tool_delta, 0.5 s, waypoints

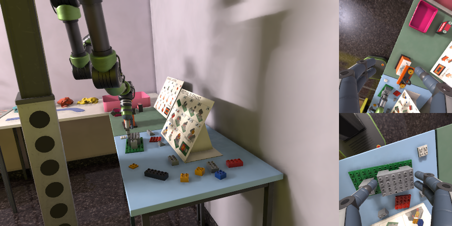R -245 414 1214, -2 98 19, -8 -19 98, 79, tips 0 -48 145, 12 49 147, -12 48 147. L -453 129 1641, 0 100 0, 82 0 57, 84, tips 0 51 146, 12 -50 147, -12 -50 147. Base. Camera 492, -2 26 97, 100 6 0

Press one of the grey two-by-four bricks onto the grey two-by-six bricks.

R478416455471499537474t500513500i500486500m500487500 L499499500500500500501t500500500i500500500m500500500 B500500500
